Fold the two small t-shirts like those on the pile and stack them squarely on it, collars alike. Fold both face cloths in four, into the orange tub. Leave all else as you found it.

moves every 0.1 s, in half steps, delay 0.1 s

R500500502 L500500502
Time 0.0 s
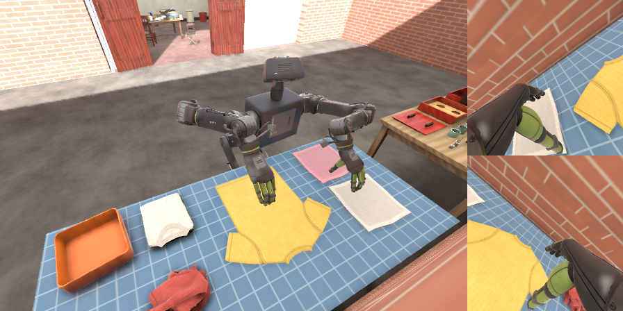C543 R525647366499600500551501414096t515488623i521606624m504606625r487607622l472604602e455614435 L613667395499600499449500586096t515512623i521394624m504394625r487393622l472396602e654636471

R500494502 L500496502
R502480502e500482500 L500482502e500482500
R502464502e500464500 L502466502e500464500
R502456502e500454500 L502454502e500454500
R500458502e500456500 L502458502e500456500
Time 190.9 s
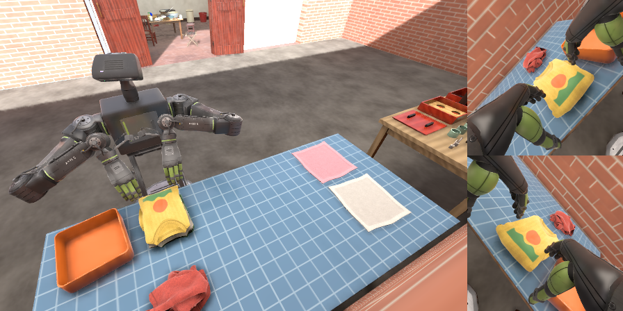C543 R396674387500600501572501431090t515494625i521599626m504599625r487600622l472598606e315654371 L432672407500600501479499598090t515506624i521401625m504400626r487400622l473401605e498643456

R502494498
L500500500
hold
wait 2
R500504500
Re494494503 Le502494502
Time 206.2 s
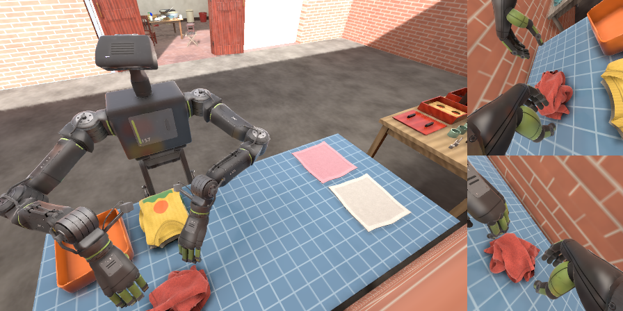C543 R435661297500600500577500437045t515517624i521577626m504577625r487577621l472579609e347633338 L468677326511599493552500586039t515480624i521427625m504426625r487426622l472424609e522632410

L487542496493534493500
L489546496493532493500
L491546493493532493500
L492546491493530493500e489514494
L494544491493528493500
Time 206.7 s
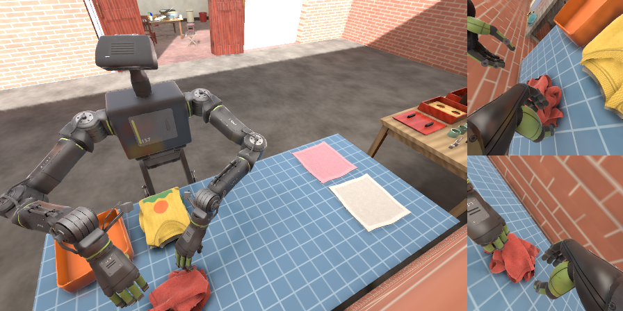C543 R435661297500600500577500437045t515517624i521577626m504577625r487577621l472579609e347633338 L465689323514597483575501566039t515480624i521427625m504426625r487426622l472424609e519637409

L497542492493524493500
L497538492493520495500
L499524494496512499500
hold
hold
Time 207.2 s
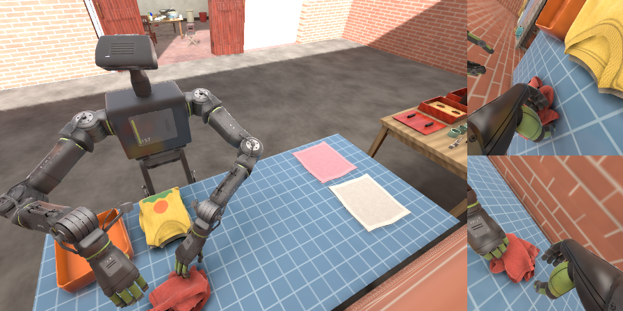C543 R435661297500600500577500437045t515517624i521577626m504577625r487577621l472579609e347633338 L465696321515596476584500554039t515480624i521427625m504426625r487426622l472424609e516641408

hold
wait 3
L500504502
L502514500500502498500
L504522497
L504526497
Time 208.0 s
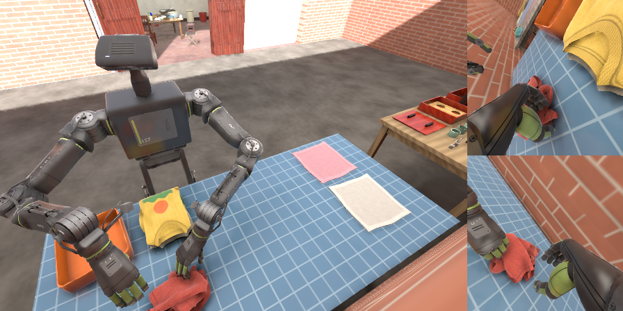C543 R435661297500600500577500437045t515517624i521577626m504577625r487577621l472579609e347633338 L465699320515596476584500554039t515480624i521427625m504426625r487426622l472424609e516642408

L502522500
L502514500
L502508500
L500504502
L500502502502500500500
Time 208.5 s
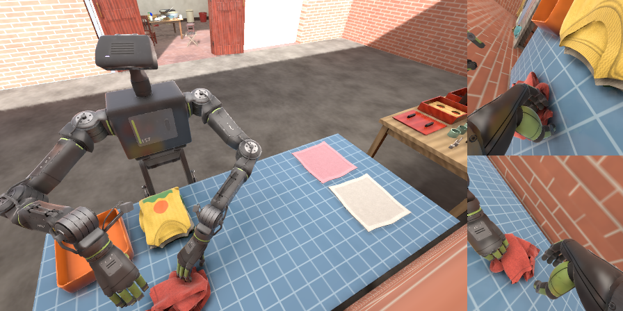C543 R435661297500600500577500437045t515517624i521577626m504577625r487577621l472579609e347633338 L466702320515596476585500553038t515480624i521427625m504426625r487426622l472424609e515644408

L502504502
hold
L500504502r501500499
hold
Lm501499500
Lr500499500
Lt500499500i500500501m500500501l500503500
Lt500495500i500504501m500504501r499504501l500506500
Li500504500l500506500
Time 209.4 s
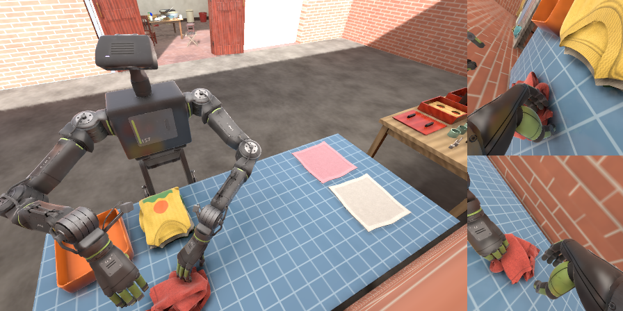C543 R435661297500600500577500437045t515517624i521577626m504577625r487577621l472579609e347633338 L466702320515596477585500553036t515479624i521428626m504427625r488426621l472427609e515644407

Lt500496500i500506500m500505500r500504500l500506500
Lt500496500i500506500m500505500r500505500l500505500
Lt500496500i500505500m500505500r500505500l500505500
Lt500496500i500506500m500505500r500505500l500505500
Lt500496500i500506500m500505500r500505500l500505500
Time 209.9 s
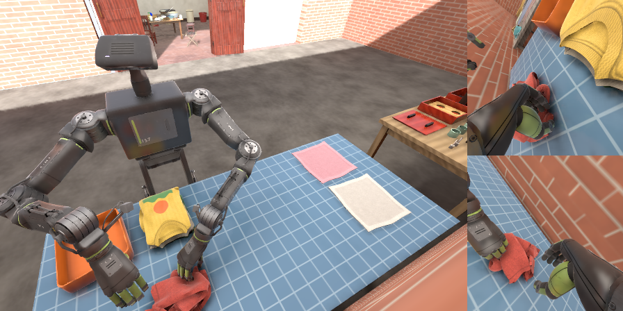C543 R435661297500600500577500437045t515517624i521577626m504577625r487577621l472579609e347633338 L465702320515596477585500553022t515472624i521436626m504434625r487434622l472435609e515644407

L502506502t500496500i500506500m500505500r500505500l500505500
Lt500496500i500506500m500505500r500505500l500504500
Lt500496500i500506500m500505500r500505500l500504500
Lt500496500i500506499m500504500r500505500l500504500
Lt500495500i500507499m500505500r500505500l500504500
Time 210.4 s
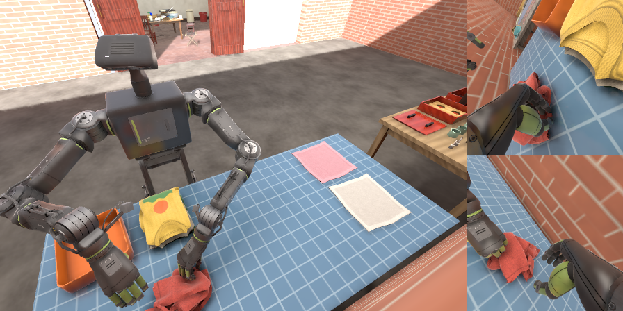C543 R435661297500600500577500437045t515517624i521577626m504577625r487577621l472579609e347633338 L465702319515596476585500553008t515466624i521446626m504442625r487442622l472442609e514644407

Lt500495500i500506499m500504500r500505500l500504500
L503506504t500495500m500504501r500506500l500505500
Lt500494500i500504499m500504501r500506500l500505500
Lt500493499m500505500r500506500l500505500
Lt500491499m500506500r500505499
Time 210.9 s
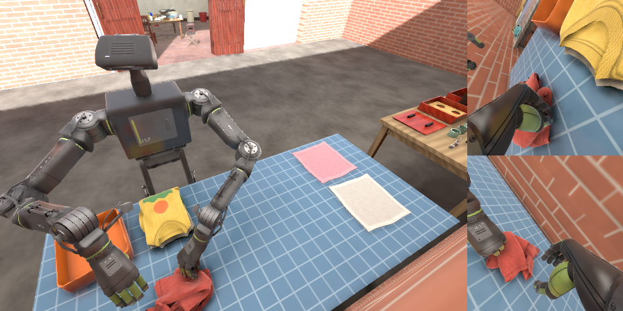C543 R435661297500600500577500437045t515517624i521577626m504577625r487577621l472579609e347633338 L465702319515596476585500553000t515463626i521449626m504447626r487450622l472449609e514644407

Lt500496499m500506500
Lt500488496i499506498m500502498
Lt502476490i499513495m501505496
Lt503465484i498518492m501508495
Lt504465483i497520491
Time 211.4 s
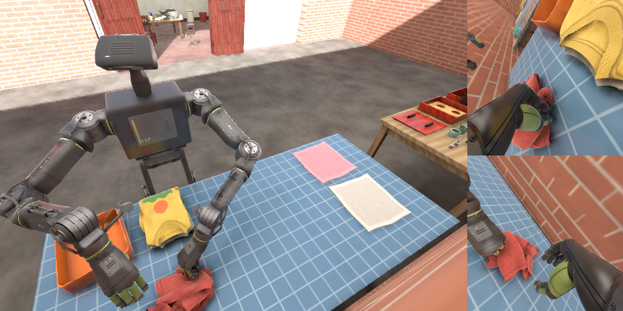C543 R435661297500600500577500437045t515517624i521577626m504577625r487577621l472579609e347633338 L466702320515596477585500553000t515460625i522449626m503451625r487453621l472451609e514644407

hold
Li497519491
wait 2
Lt505467484i497520491
hold
L502506502
hold
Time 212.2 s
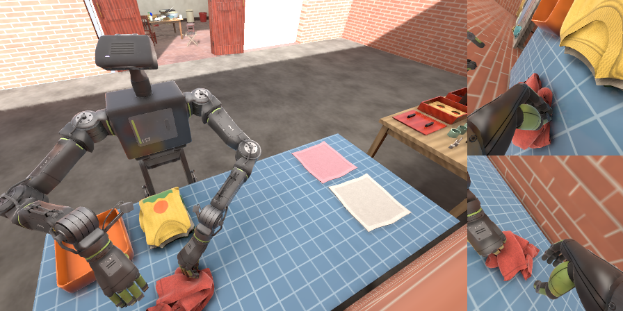C543 R435661297500600500577500437045t515517624i521577626m504577625r487577621l472579609e347633338 L466702319515596477585500553000t515459625i523449626m503450625r487453621l472451609e515644407

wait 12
L503500506
L505494507500498500500
L505486507
L503480508500498500500t503474489i497516493m502507497
L506478509t502482493i497512495m501504498
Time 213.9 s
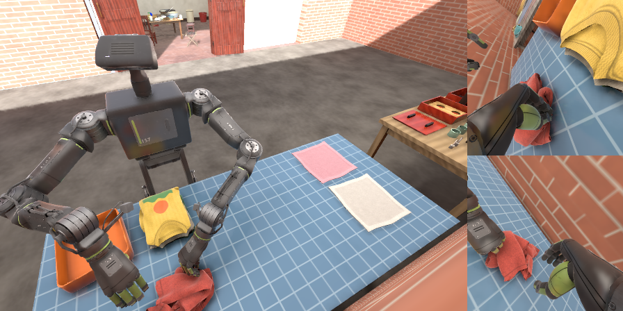C543 R435661297500600500577500437045t515517624i521577626m504577625r487577621l472579609e347633338 L467699321515596477584500554000t514458625i521448626m503450625r487453621l472451609e516642408

L506478509500498500500t503483494
L506478509t503483494i501513495
L506478509500498500500
L506478509
L505480507500498500500
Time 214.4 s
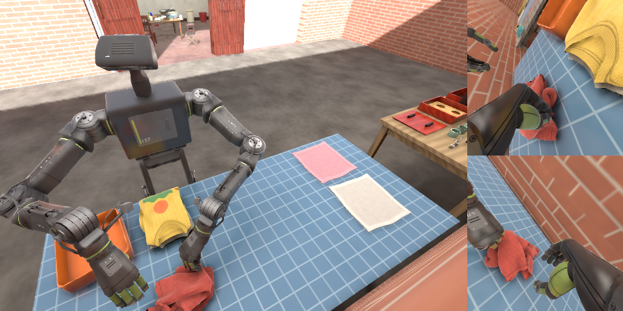C543 R435661297500600500577500437045t515517624i521577626m504577625r487577621l472579609e347633338 L468693323516596477583500556000t514458625i521447626m503449626r487453621l472451609e519640410

L503484508
L503486508500498500500
hold
hold
hold
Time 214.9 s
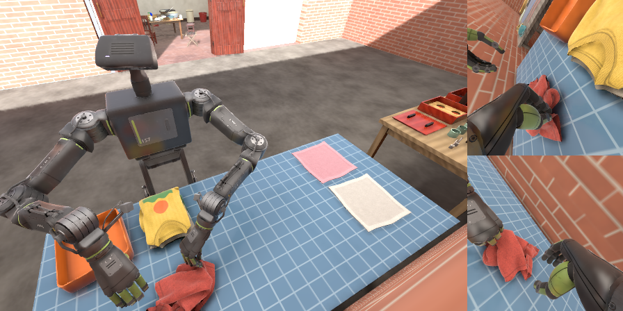C543 R435661297500600500577500437045t515517624i521577626m504577625r487577621l472579609e347633338 L469690324516596477582500557000t514458625i521447626m503449626r487453621l472451609e521638411

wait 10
L501496504502496502500t502484494m501505498
L501494506503490504500t502493497i500504498m501498499r500493502l498493502
L501492508503486504500t501511500i501488501m501489500r499484502l498482502
L500492510505486503500t501523500i500478499m500478501r498470502l500476501
L502490510505486503500t501526500i500478499m500482500r500480499l502478499
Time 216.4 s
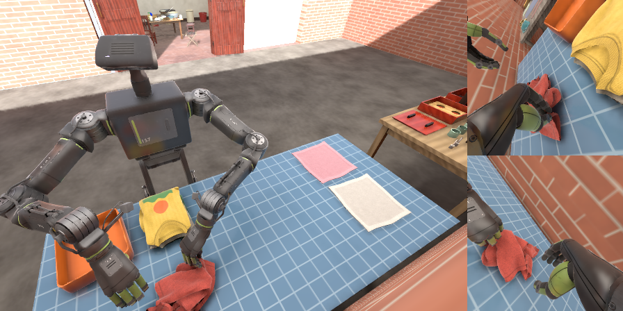C543 R435661297500600500577500437045t515517624i521577626m504577625r487577621l472579609e347633338 L469689325515597482577500564015t515467625i521437627m504438626r486437624l470435611e521637412

L502488510505484505500t500517499m500488499r502490498
L502488510505482505500t500506499m500493499r502495498l501494499
L502490510505482505500t500501500i500499500
L502490512505482505500r500497500e507488503
L502490512505482505500
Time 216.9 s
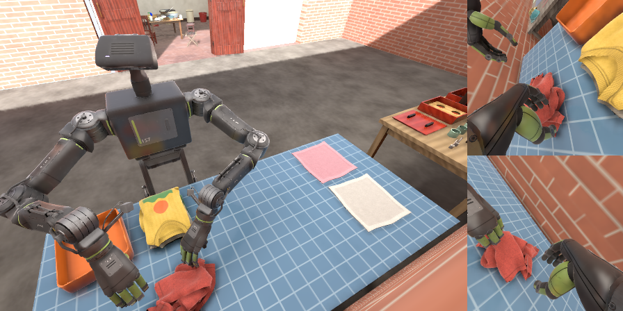C543 R435661297500600500577500437045t515517624i521577626m504577625r487577621l472579609e347633338 L470685328513599489566500576045t515483624i521423625m504423625r488423621l472421610e523636413

L502490512505484505500
L502490510505484505500
L502490510503484506500
L502492510503486506500
L502492510503488506500
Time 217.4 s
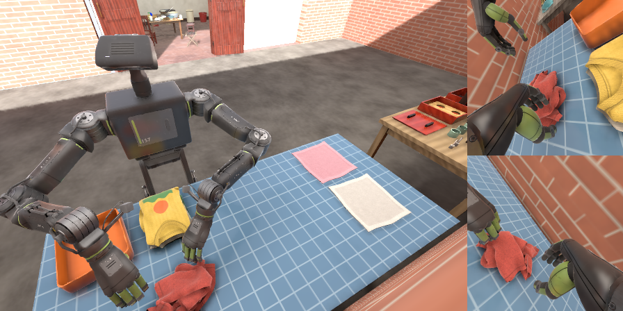C543 R435661297500600500577500437045t515517624i521577626m504577625r487577621l472579609e347633338 L470683331509599494554500584045t515483624i521423625m504423625r488423622l472421610e525635414

L499494508503490504500
L499496504502494502500
L500500502
hold
hold
R494498503 L504502499500490502500t500499500r500502500l500501499
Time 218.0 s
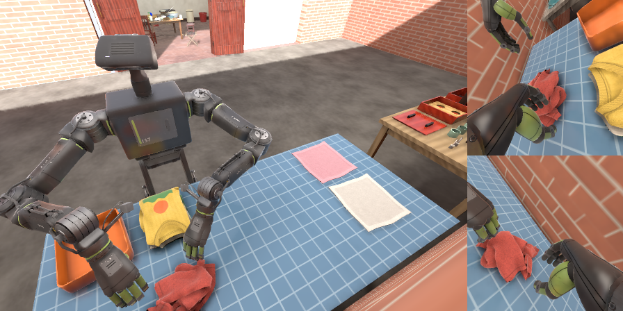C543 R435661297500600500577500437045t515517624i521577626m504577625r487577621l472579609e347633338 L470682331507600496549500587045t515483624i521423625m504423625r488423622l472421610e525634415

R491496506 L508504497501480504500t500494500i500503500m500501500
R487494506 L508506497501476504500t500499500i500501500m501500500r500501500
R487494506 L509506494501476504500i500501500m500501500
R485494507 L509506494501474504500m500501500
R485492509 L511508494501472504500
